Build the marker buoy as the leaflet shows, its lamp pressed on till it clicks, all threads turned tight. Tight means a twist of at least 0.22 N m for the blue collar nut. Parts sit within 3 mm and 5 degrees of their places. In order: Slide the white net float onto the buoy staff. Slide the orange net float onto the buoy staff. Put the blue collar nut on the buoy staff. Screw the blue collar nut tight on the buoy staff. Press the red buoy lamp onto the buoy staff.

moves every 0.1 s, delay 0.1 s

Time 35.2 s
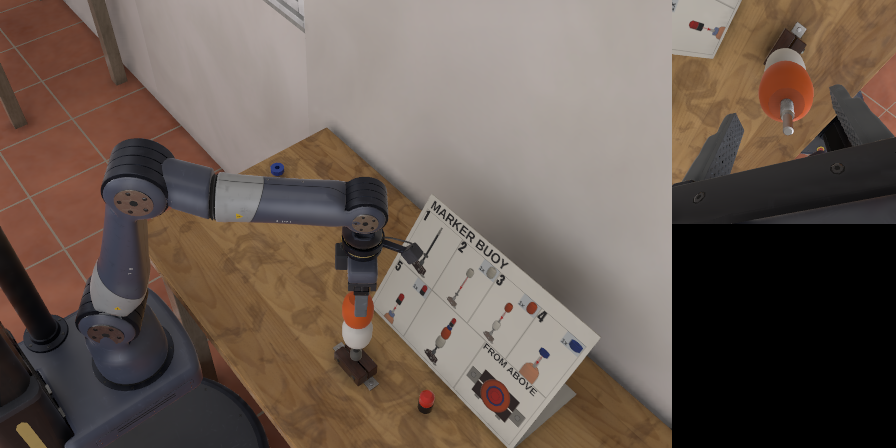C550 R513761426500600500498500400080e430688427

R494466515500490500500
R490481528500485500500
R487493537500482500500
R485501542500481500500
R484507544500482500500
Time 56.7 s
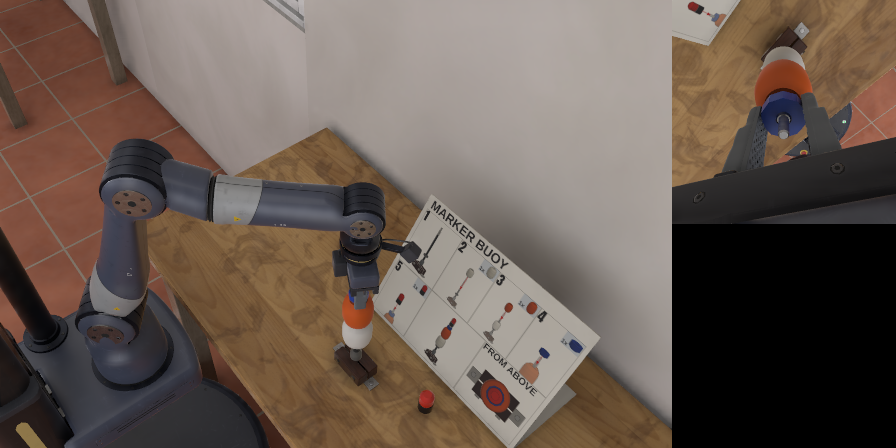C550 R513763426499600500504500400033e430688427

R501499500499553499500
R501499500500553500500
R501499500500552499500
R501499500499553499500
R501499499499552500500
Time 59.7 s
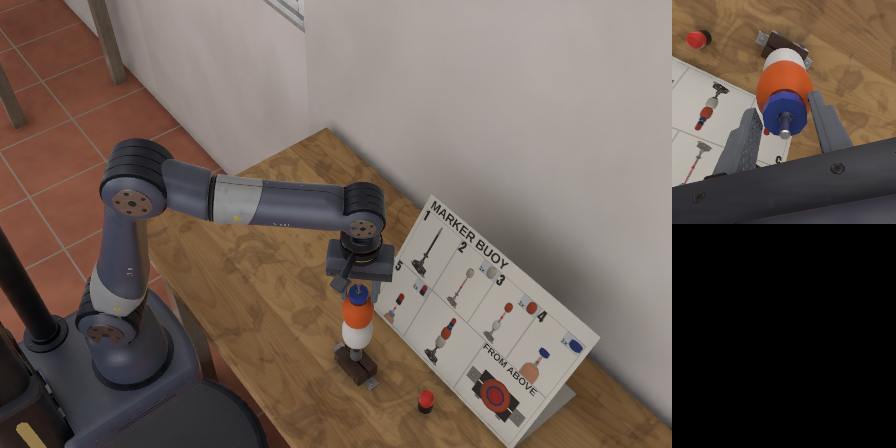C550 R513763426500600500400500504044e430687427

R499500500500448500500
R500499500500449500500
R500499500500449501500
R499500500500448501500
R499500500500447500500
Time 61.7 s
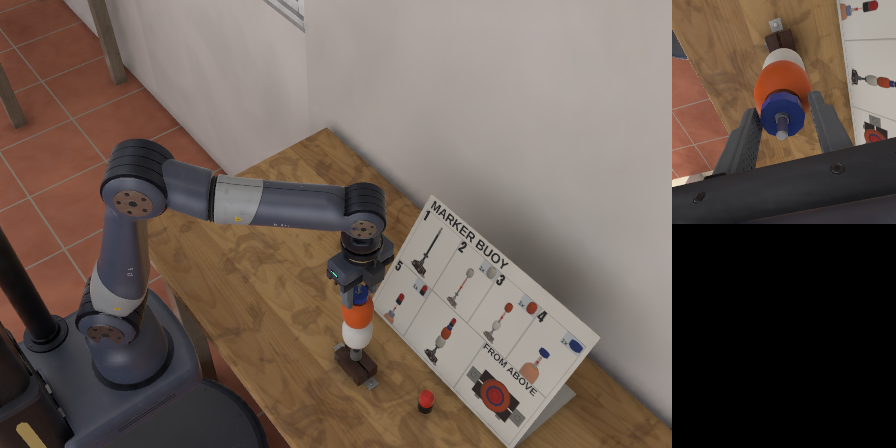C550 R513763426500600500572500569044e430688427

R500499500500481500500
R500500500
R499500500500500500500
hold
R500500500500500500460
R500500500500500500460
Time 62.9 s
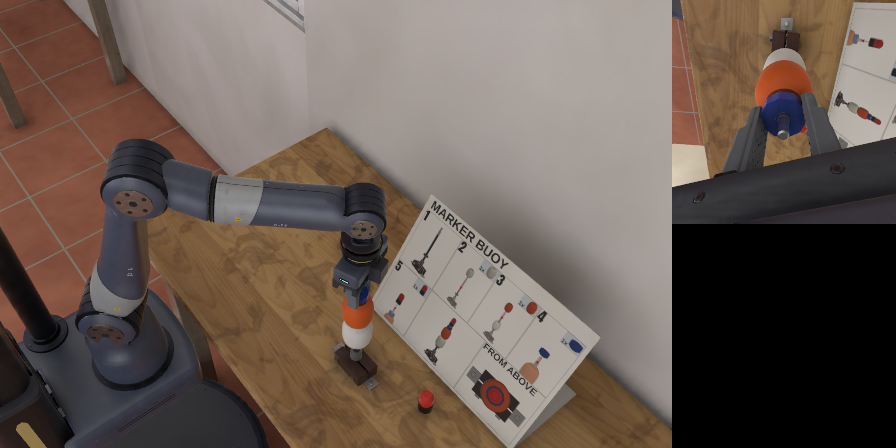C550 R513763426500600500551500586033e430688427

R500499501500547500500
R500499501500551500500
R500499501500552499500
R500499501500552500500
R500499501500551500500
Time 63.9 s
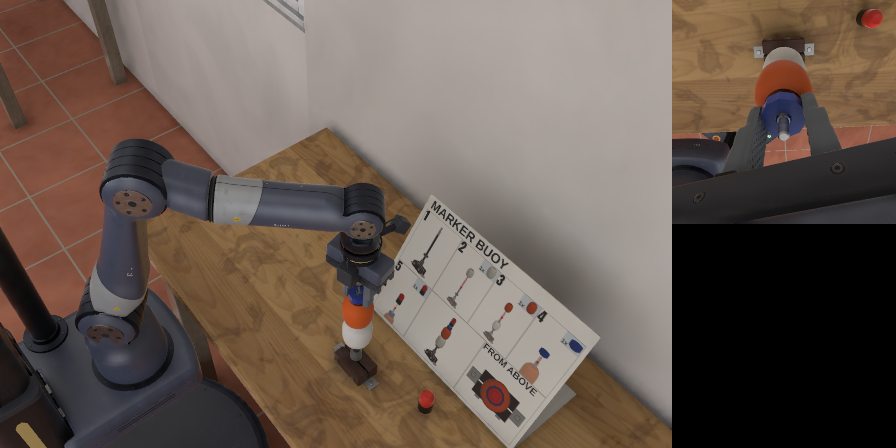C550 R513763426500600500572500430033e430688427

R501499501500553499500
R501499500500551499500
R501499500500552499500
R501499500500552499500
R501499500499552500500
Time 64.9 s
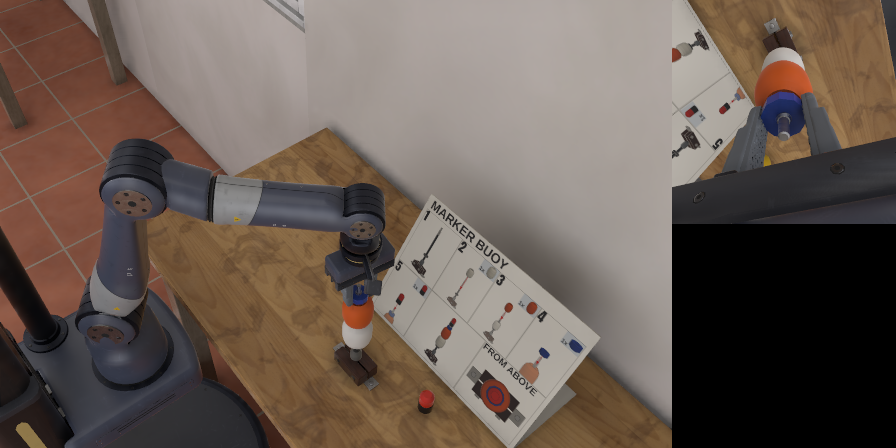C550 R513763426500600501408500461033e430688427

R501499499499551500500
R500499499499552500500
R500499499499552500500
R500499499500552500500
R500499500500553500500
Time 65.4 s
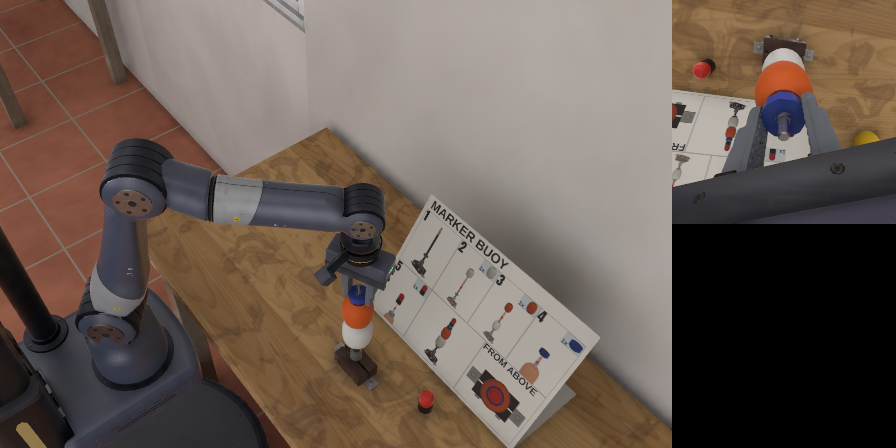C550 R513763426500600501416500554033e430688427

R500499500499551500500
R500499500500539500500
R500499500500519500500
hold
hold
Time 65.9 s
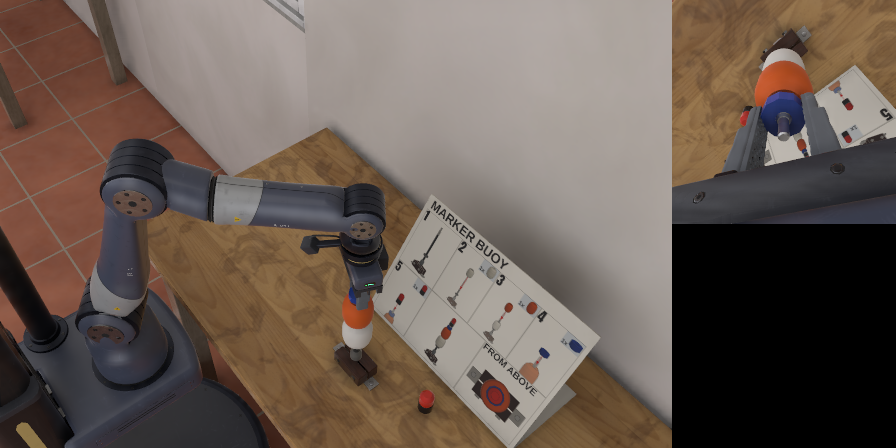C550 R513764426500600500477500597033e430688427

R500499500500500500511
hold
hold
hold
R499500500500496500500
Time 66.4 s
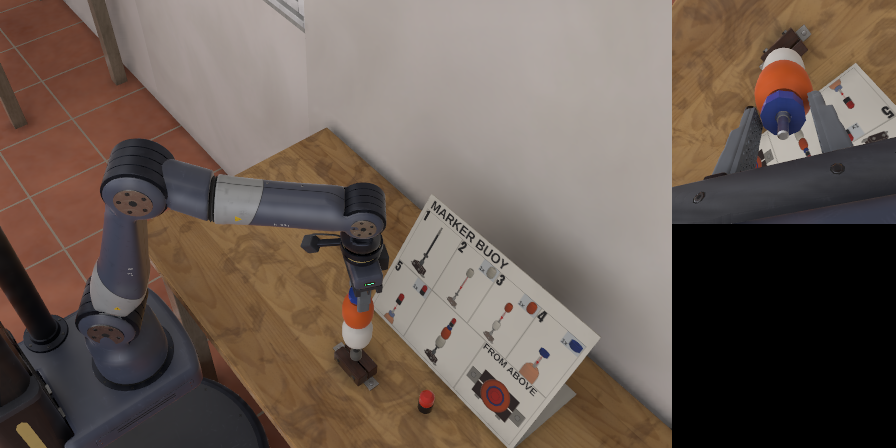C550 R513763426500600500478500598044e430688427

R499500500500478500500
R499500500500459500500
R499499499500449500500
R500499499500449500500
R500500500500448500500
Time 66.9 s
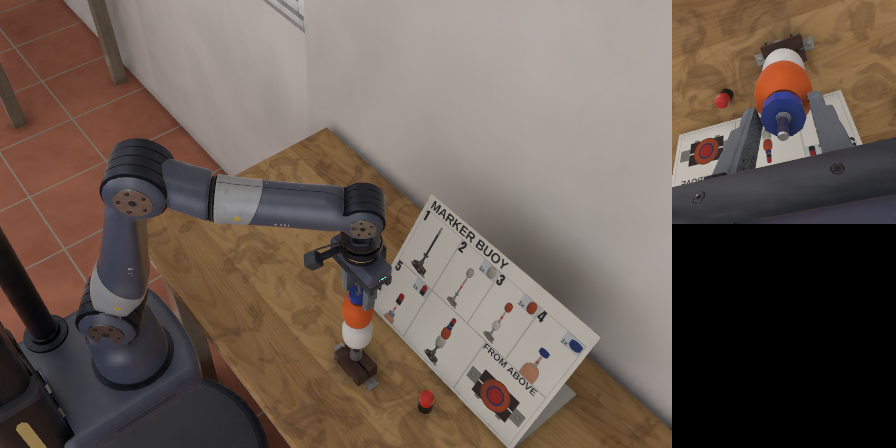C550 R513763426500600500440500580044e430687427

R500500500500447500500
R499499500500448500500
R499499500500449500500
R499500500500449501500
R500500500500449501500
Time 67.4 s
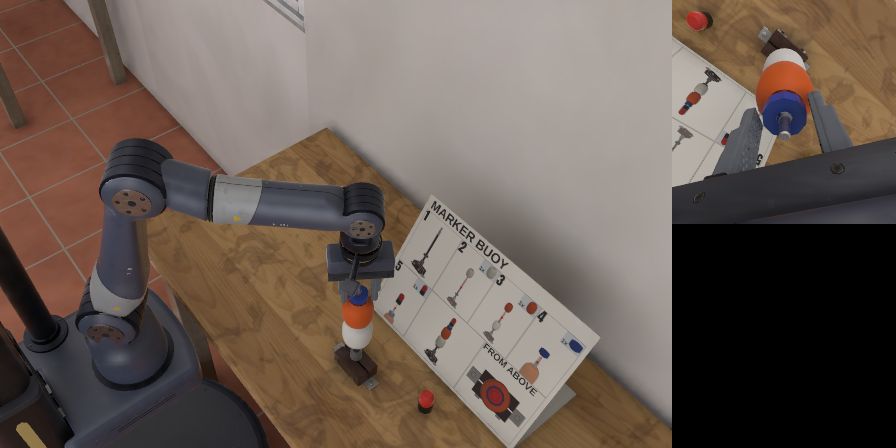C550 R513763426501600500401501484044e430687427

R500500500500448500500
R499500500500448500500
R499499500500448500500
R500499500500448500500
R500500499500449500500
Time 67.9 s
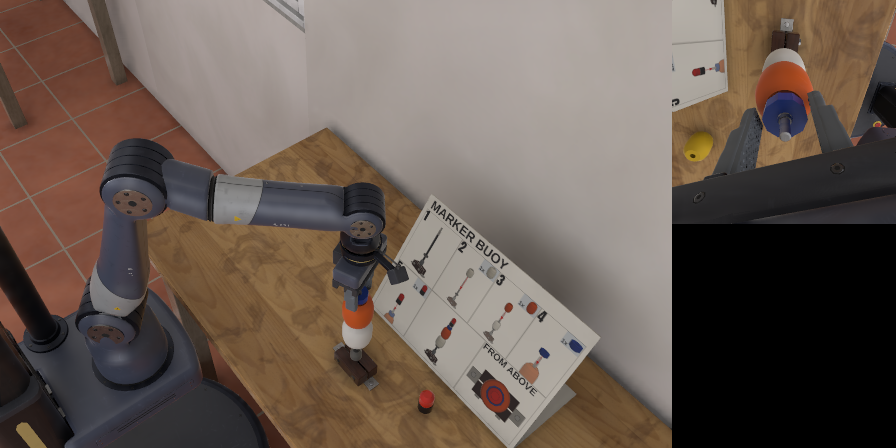C550 R513763426500600500460500409044e430687427

R500500499500449500500
R499500500500448500500
R499499500500449500500
R500499500500448500500
R500500500500448500500
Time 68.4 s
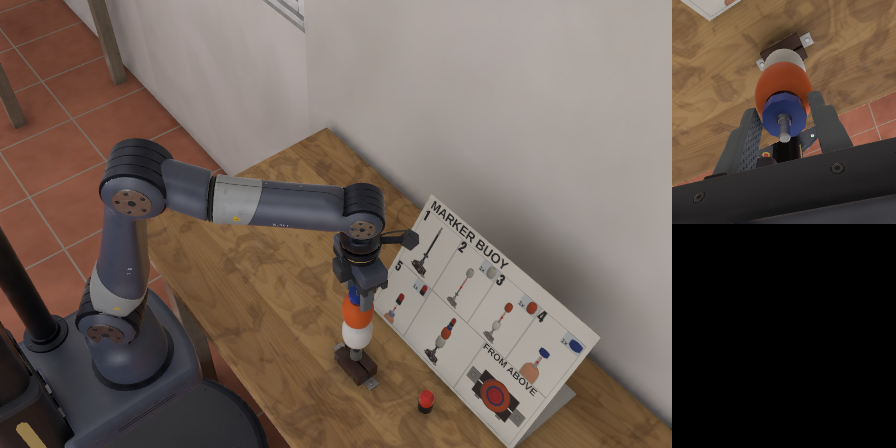C550 R513763426500600500553500415044e430687427

R500500500500448500500
R499500500500448500500
R499500500499448500500
R500499500499448500500
R500499500500448500500
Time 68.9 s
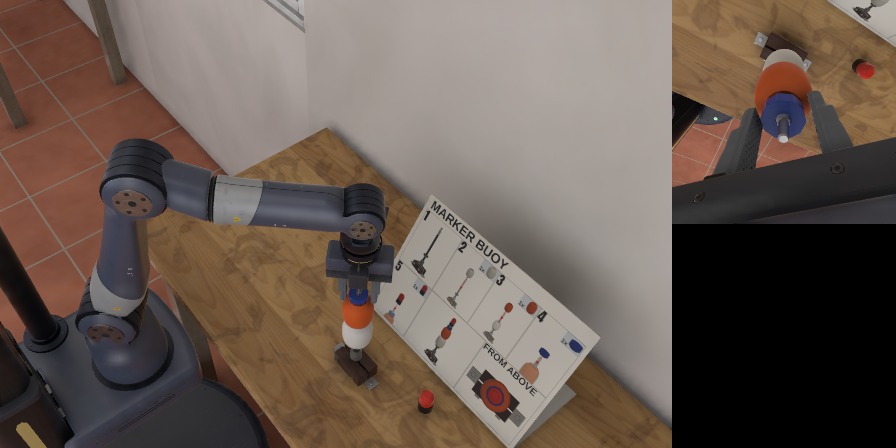C550 R513764426500600500600500498044e430687427

R499500499500448500500
R499500499500449500500
R500499500500452500500
R500499500500471500500
R499500500500490500500
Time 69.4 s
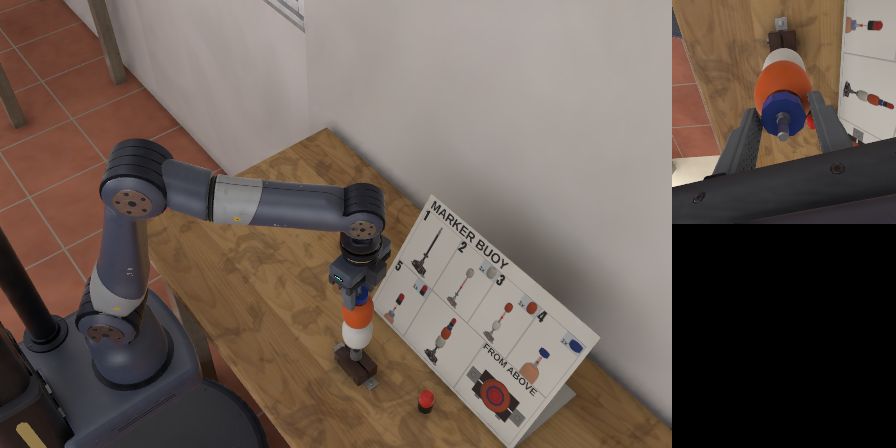C550 R513763426500600500559500581044e430688427

hold
hold
R500499500500500500460
R500499500500500500460
R500500500500500500460
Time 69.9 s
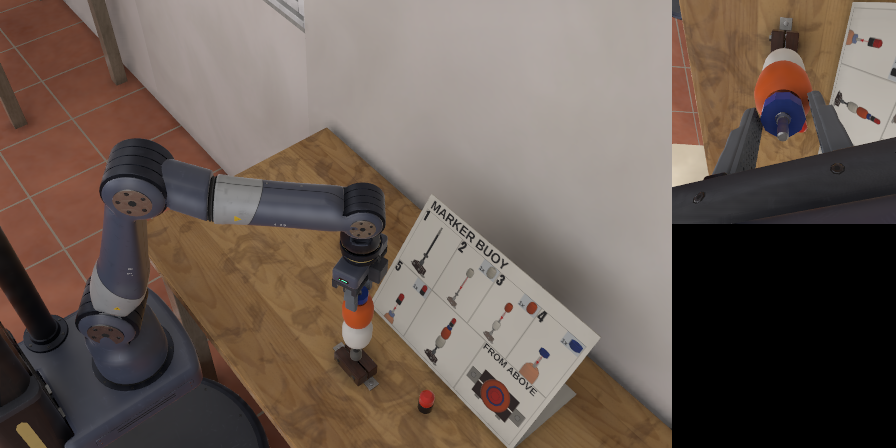C550 R513763426500600500551500586039e430687427

R500500500500500500465
hold
hold
R500500500500504500500
R500500500500522500500
R500500500500541500500
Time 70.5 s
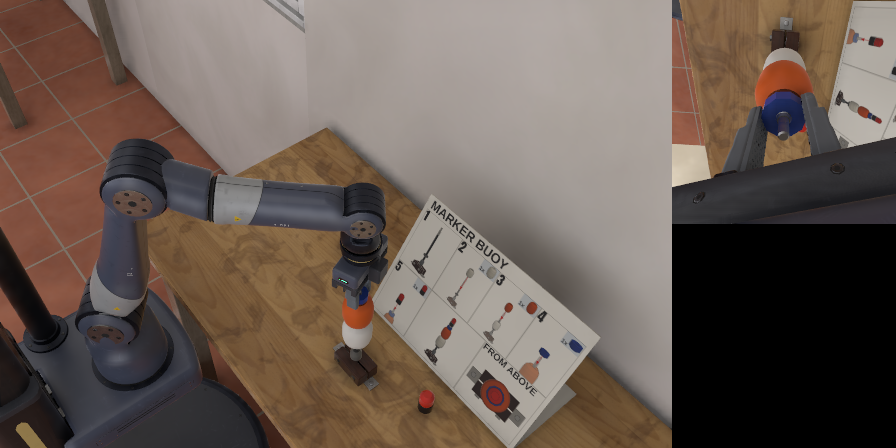C550 R513763426500600500553500585033e430688427

R500500501500550500500
R500500501500552500500
R500500501500552500500
R500500501500552499500
R500500501500551500500
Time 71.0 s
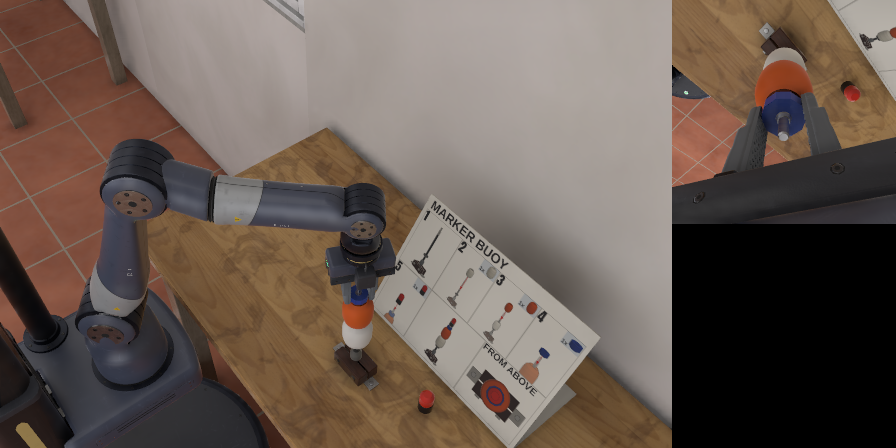C550 R513763426500600500599500511033e430688427

R500500501500551500500
R501500501500552500500
R501500501500552499500
R501500501500552499500
R501500501500553499500
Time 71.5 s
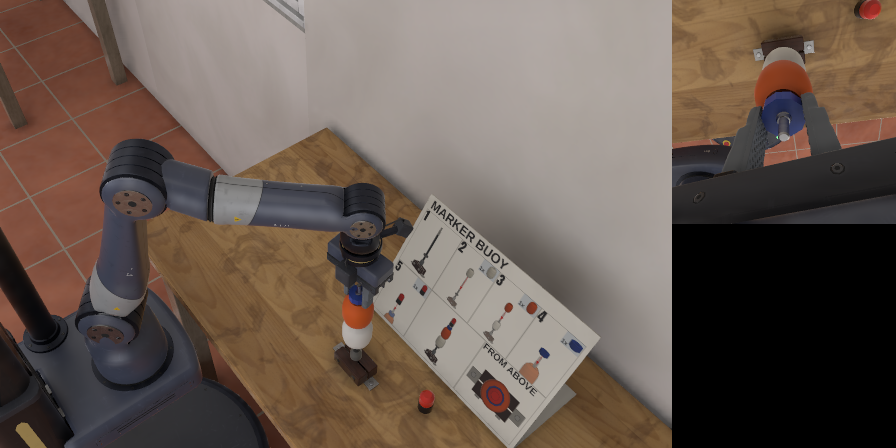C550 R513763426500600500565500424033e430688427

R501500500500552499500
R501500500500552499500
R501500500500551499500
R501500500500552499500
R501500500499552499500
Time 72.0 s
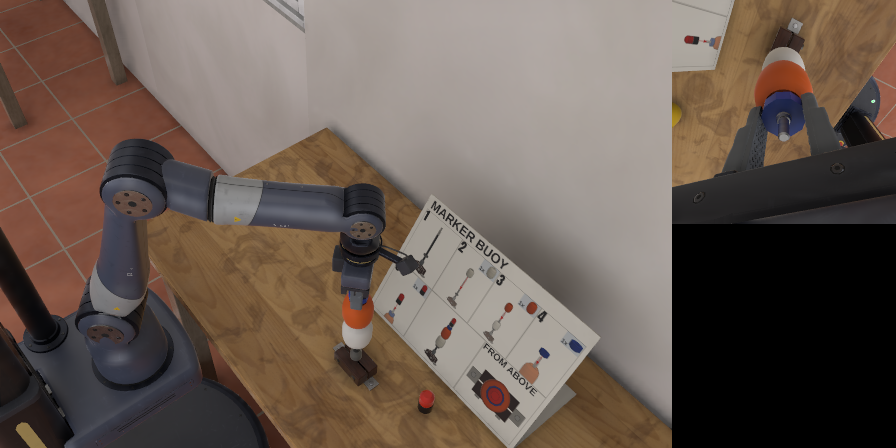C550 R513764426500600501472501404033e430688427

R501500500499552500500
R501500500499552500500
R501500500499552500500
R501500500499552500500
R501500500499552500500
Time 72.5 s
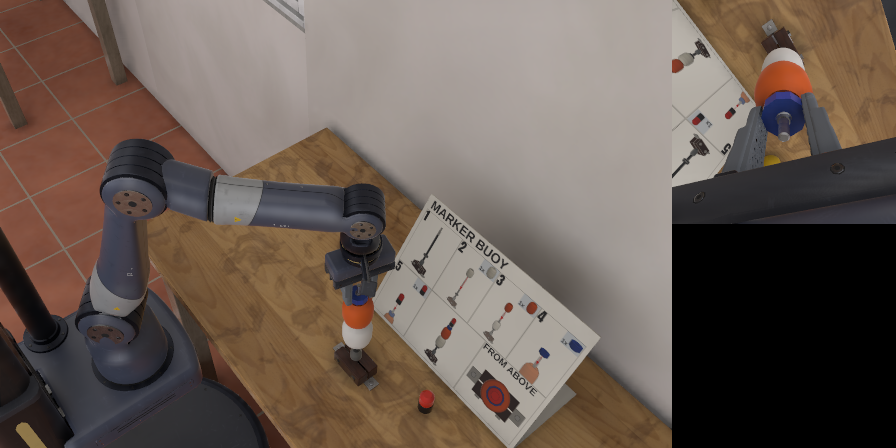C550 R513764426500600501405500470033e430688427

R500500500499552500500
R500500500499552500500
R500500500500553500500
R500500500500552500500
R500500500500552500500
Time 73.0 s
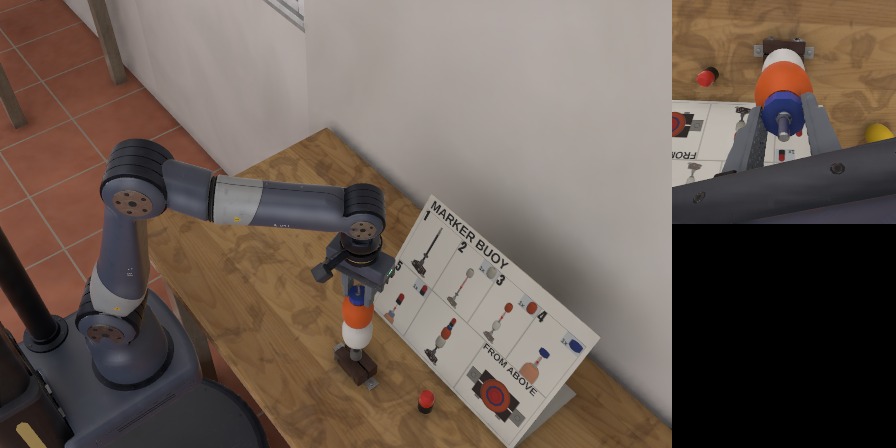C550 R513764426500600500416500555033e430688427

R500500500500549500500
R500500500500530500500
hold
hold
R500500500500500500500
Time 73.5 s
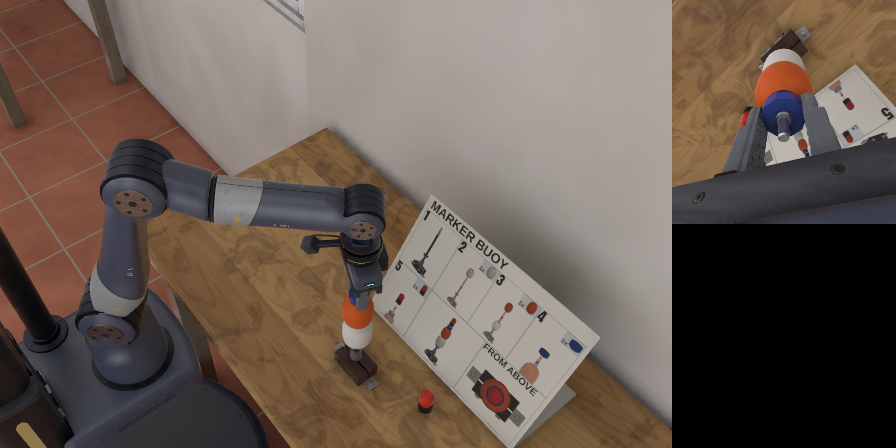C550 R513764426500600500477500597033e430688427

R500500500500500500511
hold
hold
hold
R499499500500497500500
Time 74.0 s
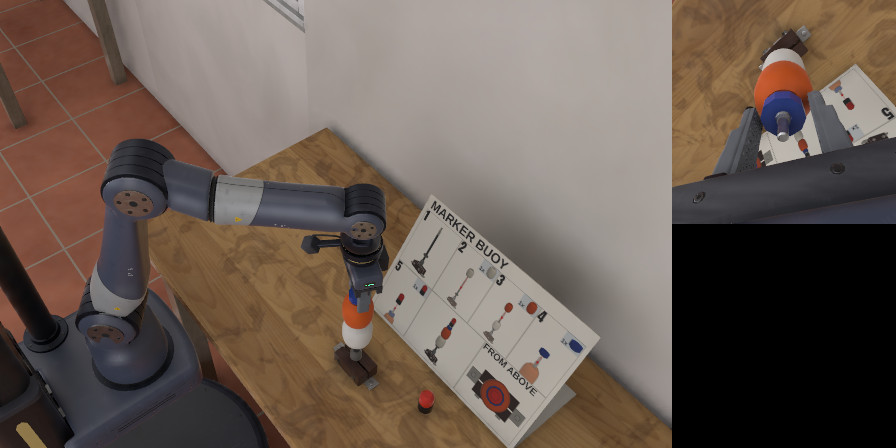C550 R513764426500600500477500597044e430688427

R499500500500478500500
R500500500500459500500
R500500500500450500500
R499499500500447500500
R499499499500447500500
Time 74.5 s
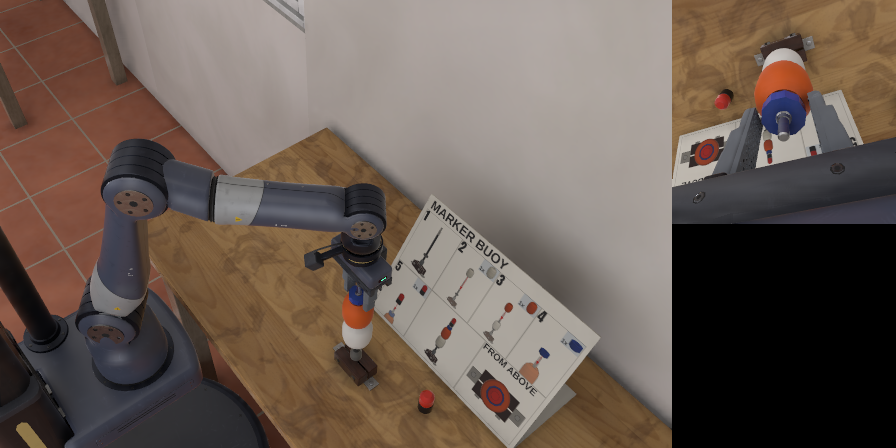C550 R513764426500600500433500574044e430688427

R500500499500448500500
R500500500500449500500
R499500500500448500500
R499499500500449500500
R500499500500448500500
